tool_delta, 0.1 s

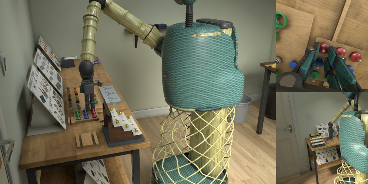R -298 667 1518, 0 100 0, 27 0 -96, 22. Base. Camera 711, -1 36 93, 100 3 0

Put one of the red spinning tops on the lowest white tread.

R500500501500500500478 B500500500
